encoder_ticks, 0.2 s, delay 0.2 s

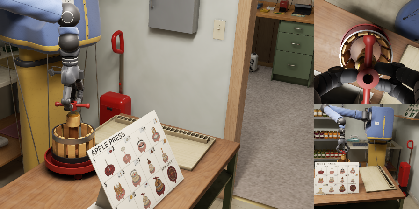R joints 114 64 -124 116 -73 5 18, 639 -444 266, -1 3 -100, -53 85 3, 25, tips 0 -25 157, 15 22 160, -15 23 160. Torso joints 847. Camera 1908 -1497 948, -58 72 -37, 77 64 5
3341,2775,632,3366,1220,2102,2248,25,0,-25,157,15,22,160,-15,23,160,847

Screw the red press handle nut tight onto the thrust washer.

3328,2791,651,3379,1219,2081,2753,10,0,-5,147,15,3,150,-15,3,150,846
